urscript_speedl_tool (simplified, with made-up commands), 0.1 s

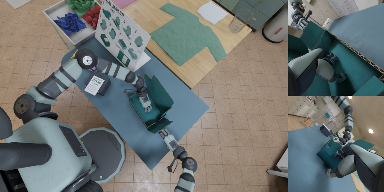R 156 866 64, -24 90 38, -48 -45 75, 45, tips 13 10 104, 17 68 105, 3 68 105, -10 69 102. L 53 939 263, 1 100 1, -51 0 86, 49, tips 13 -8 104, 17 -70 105, 4 -70 105, -11 -70 102. Base. Camera 1814, 5 94 33, 100 -6 0

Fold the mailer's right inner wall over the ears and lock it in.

right: speedl(in_tool([0.000, 0.094, 0.031, -0.05, -0.01, 0.00]), a=5)
right: rq_move(111)
right: set_thumb([0.000, 0.000, 0.000])
right: set_index([0.000, 0.000, 0.000])
right: set_middle([0.000, 0.000, 0.000])
right: set_ring([0.000, 0.000, 0.000])
left: speedl(in_tool([0.000, 0.000, 0.000, 0.00, 0.00, 0.00]), a=5)
left: rq_move(102)
left: set_thumb([0.000, 0.000, 0.000])
left: set_index([0.000, 0.000, 0.000])
left: set_middle([0.000, 0.000, 0.000])
left: set_ring([0.000, 0.000, 0.000])
set_base([0.000, 0.000, 0.00])
